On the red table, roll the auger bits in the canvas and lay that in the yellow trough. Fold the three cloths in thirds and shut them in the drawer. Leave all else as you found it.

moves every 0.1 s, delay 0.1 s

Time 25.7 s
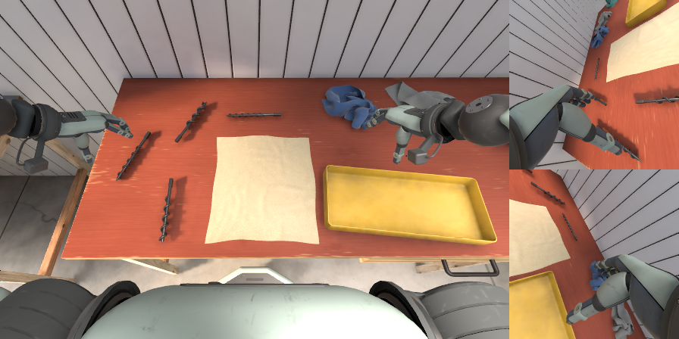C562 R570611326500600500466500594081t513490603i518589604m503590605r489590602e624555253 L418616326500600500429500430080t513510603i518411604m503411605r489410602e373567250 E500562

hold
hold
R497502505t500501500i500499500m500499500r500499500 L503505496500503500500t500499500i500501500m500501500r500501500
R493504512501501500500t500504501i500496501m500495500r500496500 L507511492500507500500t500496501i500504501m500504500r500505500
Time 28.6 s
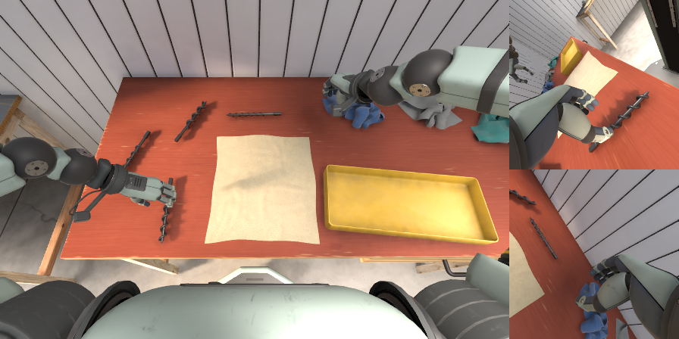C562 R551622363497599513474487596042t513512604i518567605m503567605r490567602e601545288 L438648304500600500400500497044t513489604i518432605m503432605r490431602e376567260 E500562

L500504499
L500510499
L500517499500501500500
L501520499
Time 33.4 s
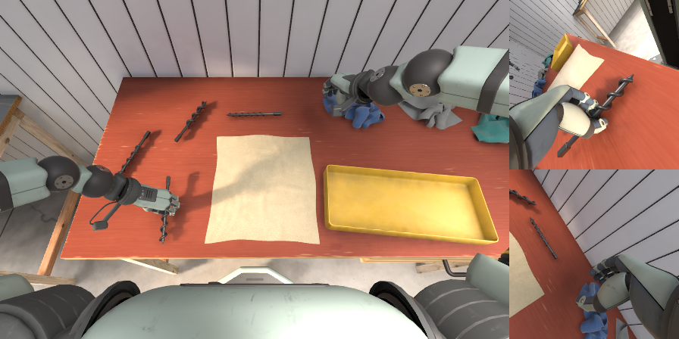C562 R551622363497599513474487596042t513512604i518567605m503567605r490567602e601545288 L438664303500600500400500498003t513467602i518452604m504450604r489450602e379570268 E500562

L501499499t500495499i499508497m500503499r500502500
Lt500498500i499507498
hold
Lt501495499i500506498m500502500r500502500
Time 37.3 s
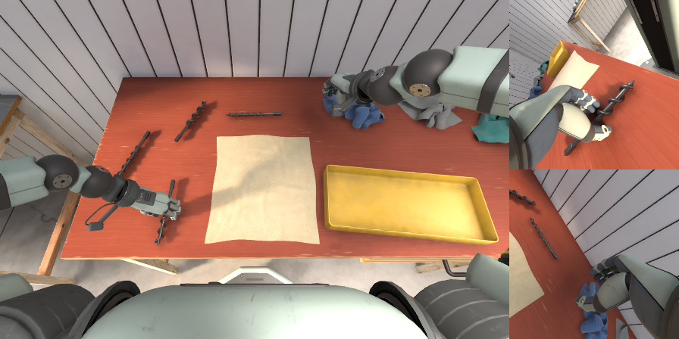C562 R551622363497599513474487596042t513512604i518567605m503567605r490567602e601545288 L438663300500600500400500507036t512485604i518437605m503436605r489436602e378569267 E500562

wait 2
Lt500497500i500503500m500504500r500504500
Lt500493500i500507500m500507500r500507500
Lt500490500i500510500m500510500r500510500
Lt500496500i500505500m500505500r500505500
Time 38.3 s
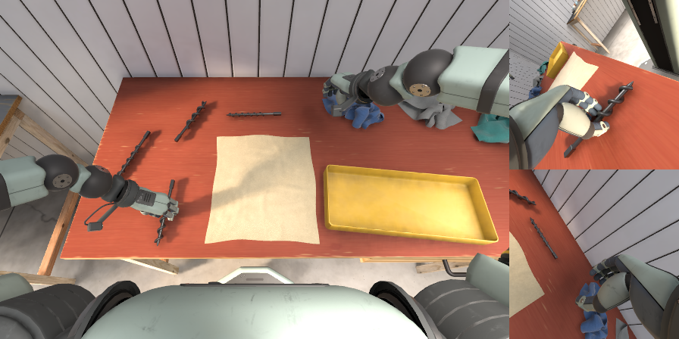C562 R551622363497599513474487596042t513512604i518567605m503567605r490567602e601545288 L438663300500600499400500507021t512479605i518445605m503445605r489447602e378569267 E500562

Li499504499r500502499
Lm500502499
Lt500492498i500505499
hold
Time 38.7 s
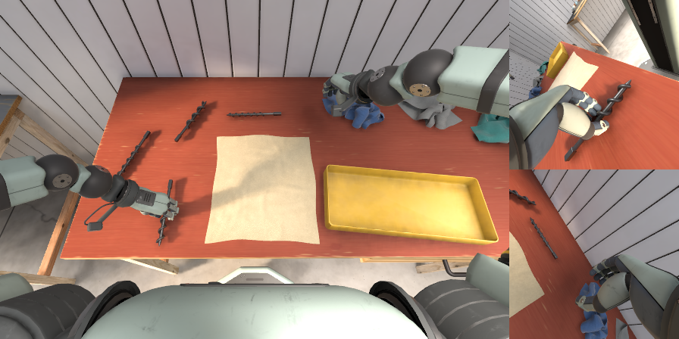C562 R551622363497599513474487596042t513512604i518567605m503567605r490567602e601545288 L438663300500600499400500507019t513477604i517445605m503445605r489448602e378569267 E500562

Lr501501500
Lm500502500
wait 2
L501497499
L501494499
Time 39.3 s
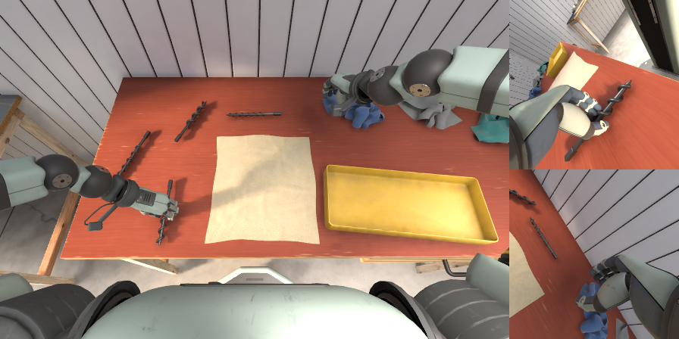C562 R551622364497599513474487596042t513512604i518567605m503567605r490567602e601545288 L438663300500600499400500507019t513477604i517445605m503445605r490448602e378569267 E500562

L500492499t499493498
L500492499501500500500t499495499m500502499
L501492499t499498500r500501500
L501492499t501498500r500499500
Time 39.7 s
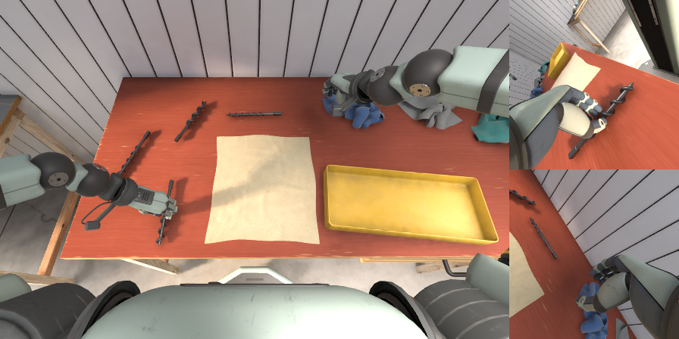C562 R551622363497599513474487596042t513512604i518567605m503567605r490567602e601545288 L438660300500600500400500507010t512471603i517449604m503448605r490449602e378568265 E500562

Lt501497500i500502500m500501500
Lt501504502i500498501m500499501r499498500
L500499499t500501501i500498501
Lt500504501i500497501
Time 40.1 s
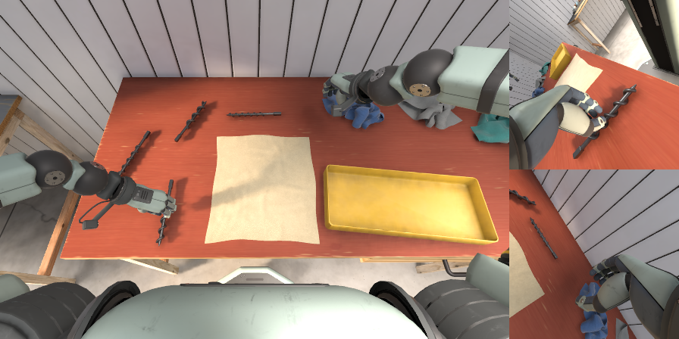C562 R551622364497599513474487596042t513512604i518567605m503567605r490567602e601545288 L438659300500600500400500507010t513471604i517449605m503448605r490448602e377568265 E500562

Lt500503500r500499500
Lt500506500i500495500m500496500r500496500
Lt500508500i500493500m500493500r500492500
Lt500510500i500491500m500491500r500491500
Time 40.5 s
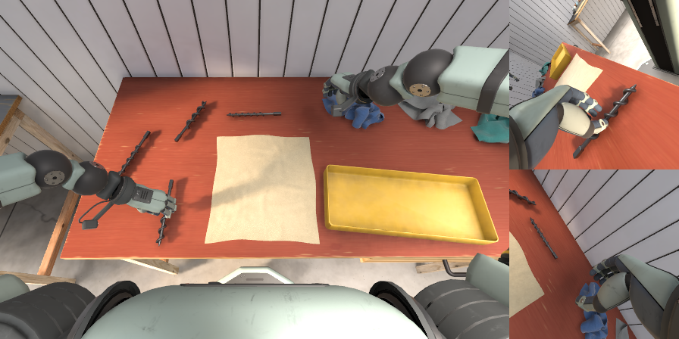C562 R551622363497599513474487596042t513512604i518567605m503567605r490567602e601545288 L438658300500600500400500507020t513477604i517444605m503444605r489444602e377568265 E500562

hold
hold
hold
hold
hold
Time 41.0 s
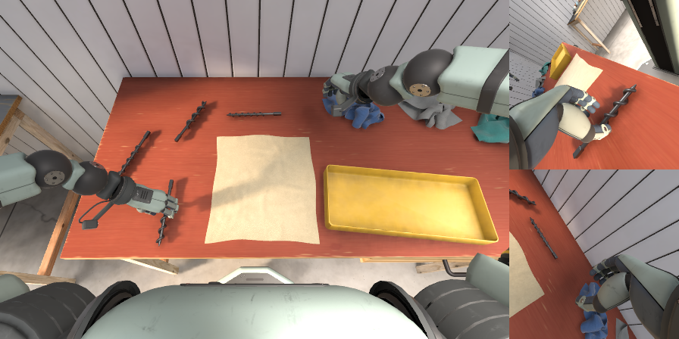C562 R551622363497599513474487596042t513512604i518567605m503567605r490567602e601545288 L438658300500600500400500507034t512484604i517438605m503438605r489437602e377568265 E500562

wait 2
L501501499
L501503499500499500500
L500506499
L500508500500498500500
L500509500
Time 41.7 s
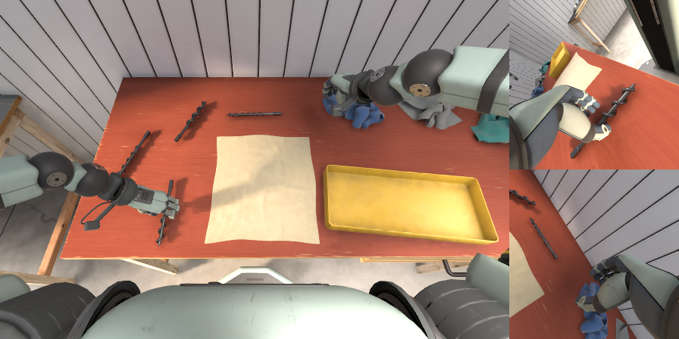C562 R551622363497599513474487596042t513512604i518567605m503567605r490567602e601545288 L438661300500600500400500505034t512484604i517438605m503438605r489437602e378569266 E500562

L500508499500498500500
L500506499
L501504499
L501502499
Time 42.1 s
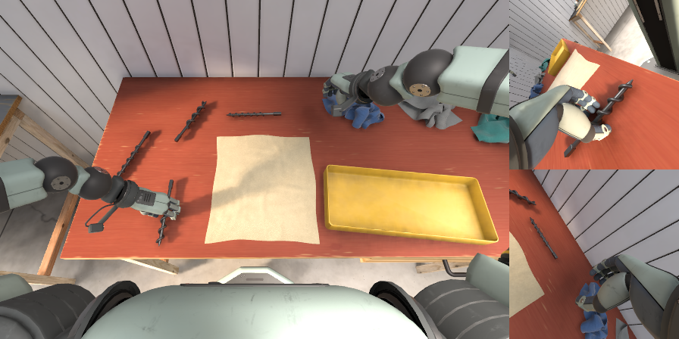C562 R551622363497599513474487596042t513512604i518567605m503567605r490567602e601545288 L438664300500600500400500503034t512484604i517438605m503438605r489437602e378570267 E500562

L500501499
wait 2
Lt500498500i500502500m500502500r500503500
Lt500494500i500505500m500505500r500505500
Lt500491500r500505500
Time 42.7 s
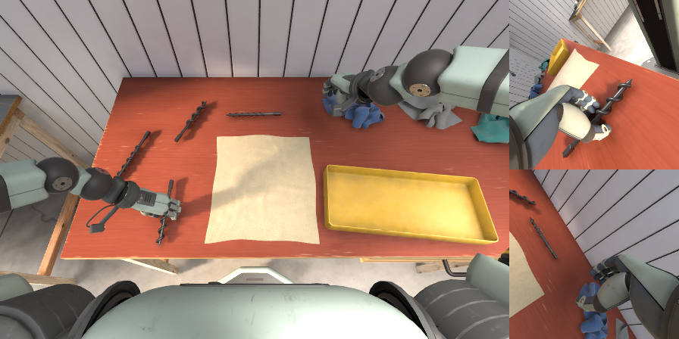C562 R551622363497599513474487596042t513512604i518567605m503567605r490567602e601545288 L438664300500600500400500503030t512482604i517439605m503439605r489440602e378570267 E500562

Lt500496500i500505500m500505500r500505500
Lt500497500i500505500m500505500r500505500
Lt500502500i500505500m500505500
Lt500498500i500502500m500500499r500505500
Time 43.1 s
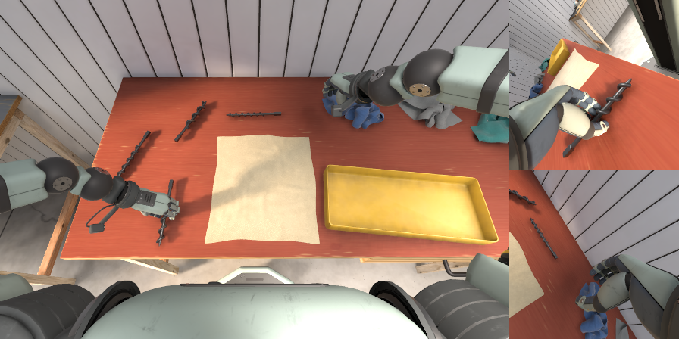C562 R551622363497599513474487596042t513512604i518567605m503567605r490567602e601545288 L438664300500600500400500503021t512478604i517445606m503445605r489445602e378570267 E500562

Lt501493498i500502499m500500499
Lt501490498i500502499m500500499r500502499
Li500504499m500502500r501503499
hold
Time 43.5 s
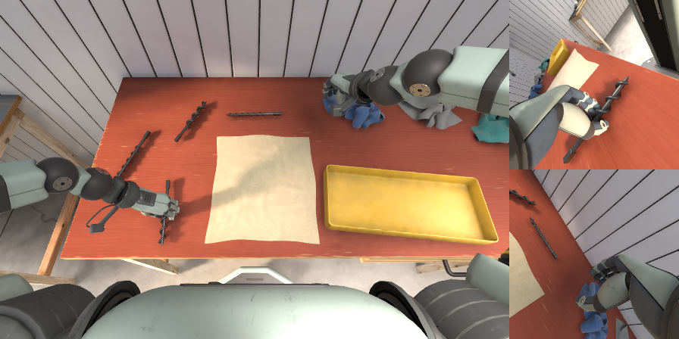C562 R551622363497599513474487596042t513512604i518567605m503567605r490567602e601545288 L438664300500600500400500503018t514476604i517445605m503445605r489447602e378570267 E500562

Lt499494499i500505499r501502499
Lt499493499
Li500505498m500502499
hold
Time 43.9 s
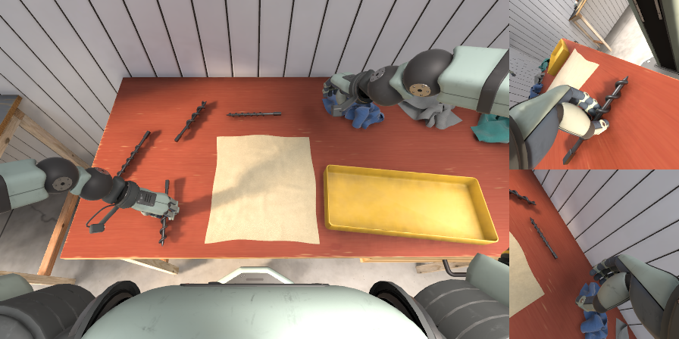C562 R551622363497599513474487596042t513512604i518567605m503567605r490567602e601545288 L438664300500600500400500503017t513476604i517446605m503446605r490447602e378570267 E500562

hold
L501497499
L501494499
L500491499
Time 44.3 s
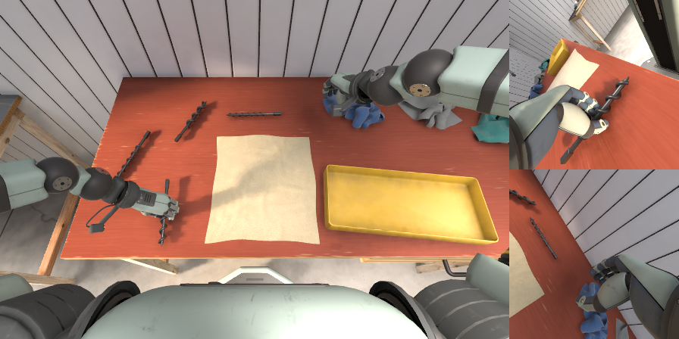C562 R551622363497599513474487596042t513512604i518567605m503567605r490567602e601545288 L438663300500600500400500503016t513475604i517446604m503447604r490448602e378569266 E500562

L500490499
L501489499
L501489499500500499500t500494498m500501500r499500500
L500489499t501494498
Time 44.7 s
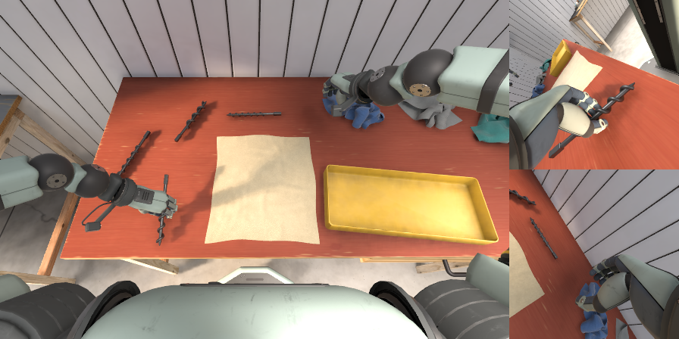C562 R551622363497599513474487596042t513512604i518567605m503567605r490567602e601545288 L438659300500600500400500503014t512473604i518446604m503447604r490448601e377568264 E500562

L500489499i500505499
L500490499t501496499
L501492499
L500494499m500501500
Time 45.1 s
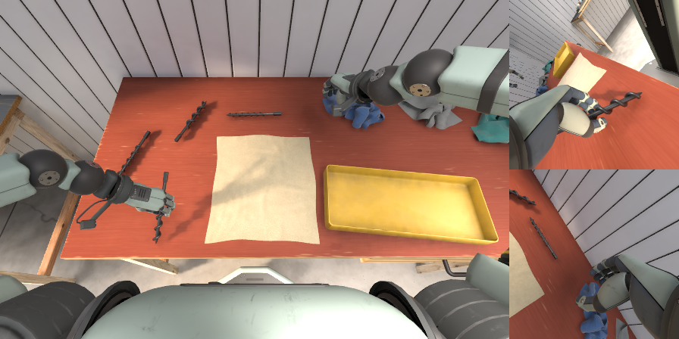C562 R551622363497599513474487596042t513512604i518567605m503567605r490567602e601545288 L438656300501600500400501503012t512472603i518447604m503448604r489448602e377568262 E500562

L500495499
hold
Lt501496499
hold
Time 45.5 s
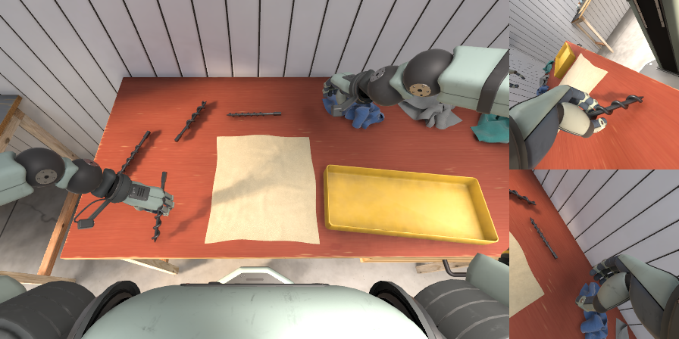C562 R551622363497599513474487596042t513512604i518567605m503567605r490567602e601545288 L438655300501600500400501503011t512472603i518448604m503449604r489448602e376568262 E500562

L501499499
L501500499
L501502499
L500505499
L500508499
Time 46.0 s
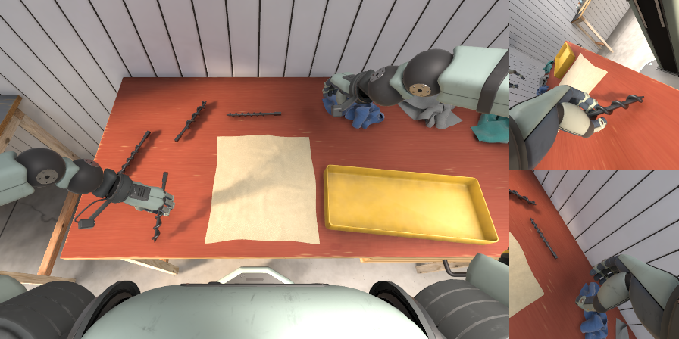C562 R551622363497599513474487596042t513512604i518567605m503567605r490567602e601545288 L438656300501600500400501503011t512472603i518448604m503449604r489448602e377568262 E500562

L500510499
L501511499
L501510499m500501500
L501509499i500504500
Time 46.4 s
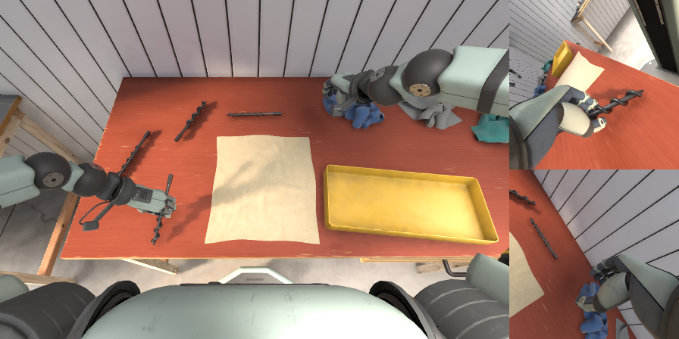C562 R551622363497599513474487596042t513512604i518567605m503567605r490567602e601545288 L438660300500600500400500503010t513471603i518449604m503449604r489448602e378568265 E500562

L500508499501500501500
L501506499
L501504499t501497500m500501500r501501500
Lt501498500i500501500
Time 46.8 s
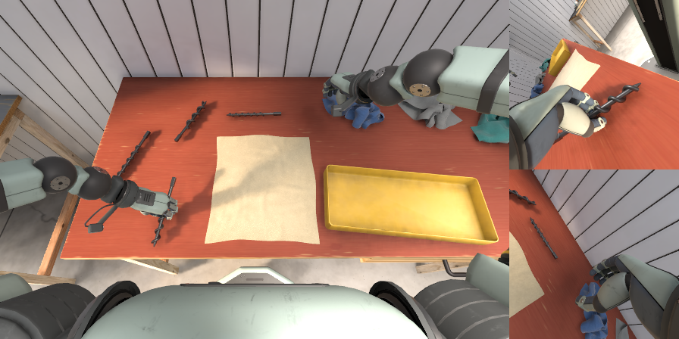C562 R551622363497599513474487596042t513512604i518567605m503567605r490567602e601545288 L438663300500600500400500503008t513470603i518450605m503449604r489448602e378569267 E500562

L500500499t501500500i499500500
hold
Lt500501500
hold
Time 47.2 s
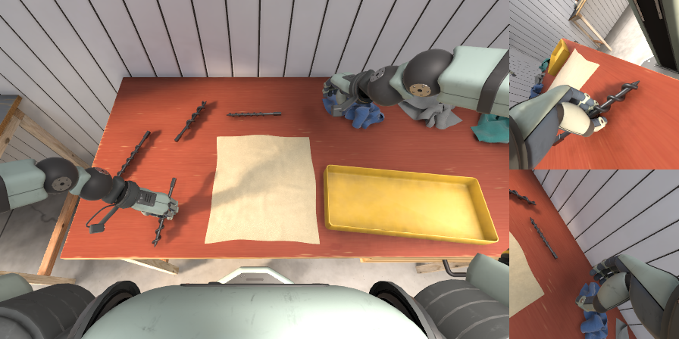C562 R551622363497599513474487596042t513512604i518567605m503567605r490567602e601545288 L438664300500600500400500503008t513471603i517450605m503450604r490448602e378569267 E500562

Li501500500
Lm500499500r500499500
Li500499500
Lt500501500i500498500m500498500r500498500
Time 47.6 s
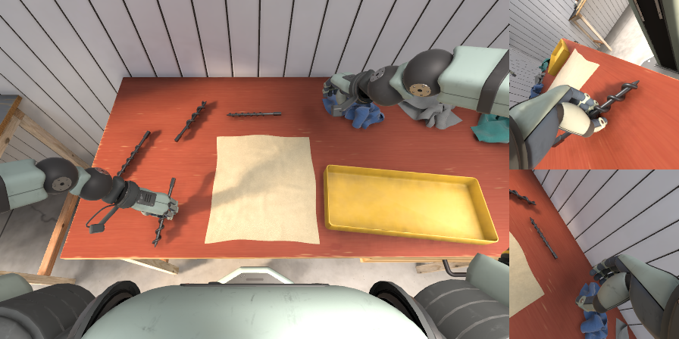C562 R551622363497599513474487596042t513512604i518567605m503567605r490567602e601545288 L438664300500600500400500503009t513472604i518450605m503450604r490448602e378569267 E500562

Lt500502500i500498500m500498500r500498500
Lt500504500i500496500m500496500r500496500
Lt500509500i500492500m500492500r500493500
Lt500513500i500490500m500491500r500492500
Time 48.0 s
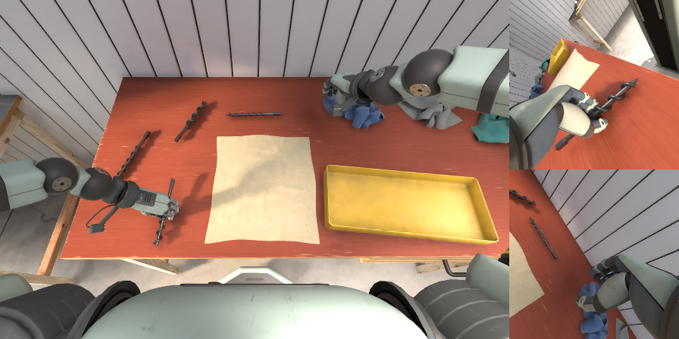C562 R551622363497599513474487596042t513512604i518567605m503567605r490567602e601545288 L438664300500600500400500503016t513475604i518446605m503446605r490444602e378569267 E500562

Lt500513500
Lt499507500
Lt500500501
hold
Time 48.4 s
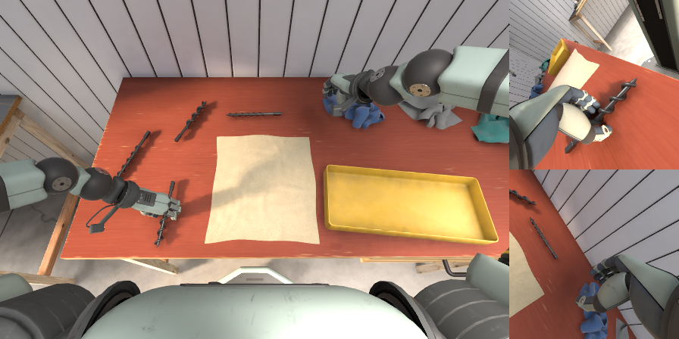C562 R551622363497599513474487596042t513512604i518567605m503567605r490567602e601545288 L438664300500600501400500503037t513488604i518438605m503438605r490437602e378569267 E500562

Lt500497500
Lt500498500
Lm500499501
hold
L500500498
L500500495500501500500
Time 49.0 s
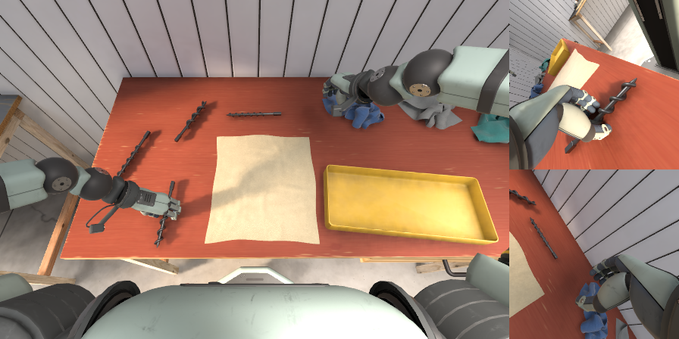C562 R551622363497599513474487596042t513512604i518567605m503567605r490567602e601545288 L438664300500600501400500503034t513484604i518437605m503437606r490437602e378569267 E500562

L500500492
L500499491500502500500
L499499491499503500500
L499500491
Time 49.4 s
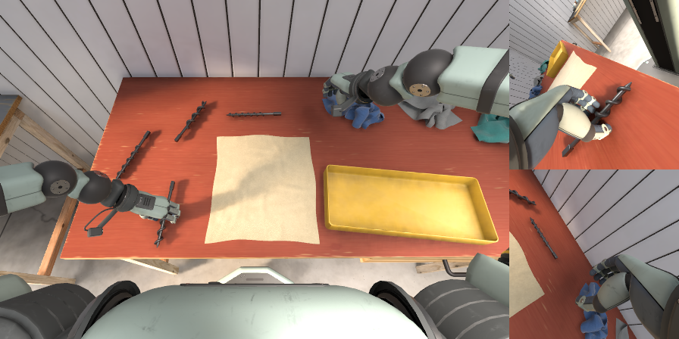C562 R551622363497599513474487596042t513512604i518567605m503567605r490567602e601545288 L438664297500600500400500506034t513484604i518437605m503437606r490437602e378569265 E500562

L500500492500502500500
hold
L500499498
hold
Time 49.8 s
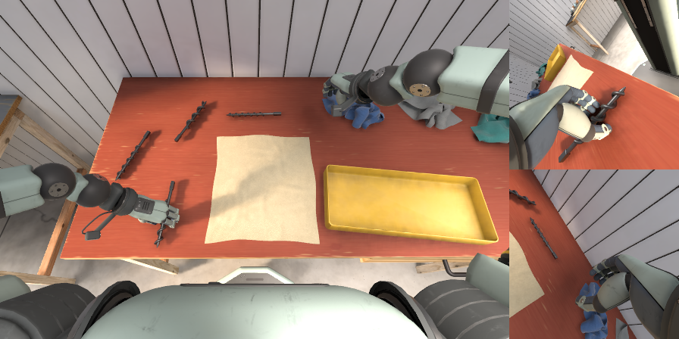C562 R551622364497599513474487596042t513512604i518567605m503567605r490567602e601545288 L438664296500600500400500508034t513484604i518437605m503437606r490437602e377570264 E500562

hold
Lt500498500i500502500m500503499r500502500
Lt500494500i500505500m500507500r500506500
Lt500491500i500508500m500510500r500509500
Lt499490500i500510500m500505500
Lt499496500i500504500m500505500r500505500
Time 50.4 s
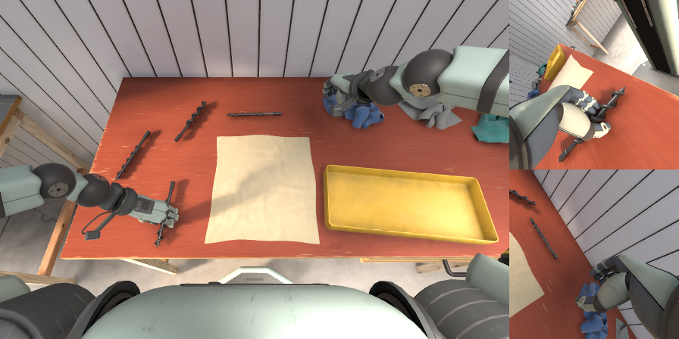C562 R551622363497599513474487596042t513512604i518567605m503567605r490567602e601545288 L438664296500600500400500508021t513478605i518443605m503444606r490444602e377570264 E500562

Lt500500499i500501500m500501500r499500500
Lt500496498i500501499m500502499r500501500
Lt501490498i500504499m500503499
Lt501489498r500502499
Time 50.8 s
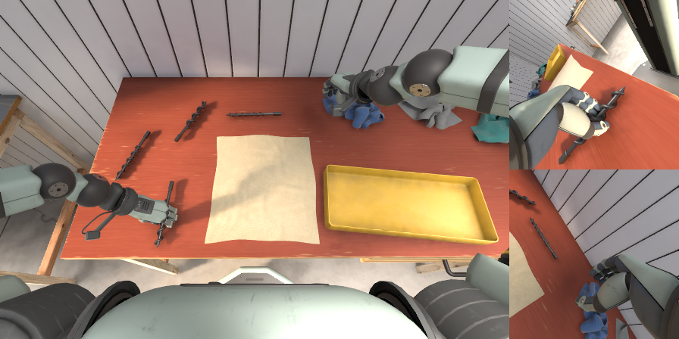C562 R551622363497599513474487596042t513512604i518567605m503567605r490567602e601545288 L438664296500600500400500508019t513477604i518445605m503446605r489445602e377570264 E500562

Li500505499m500503499
Li500506499m500504499r500502499
Lt500493498i500506499m500504499
hold
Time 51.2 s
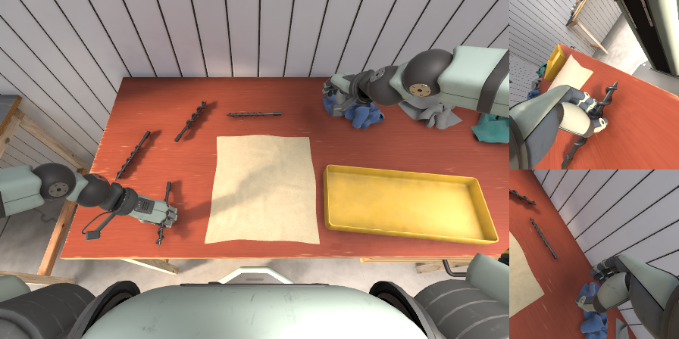C562 R551622363497599513474487596042t513512604i518567605m503567605r490567602e601545288 L438664296500600500400500508012t514472604i518447605m503448605r489446602e377570264 E500562

Li499505498
Lt499494498i499505498m501503499
hold
L500497499i500504499
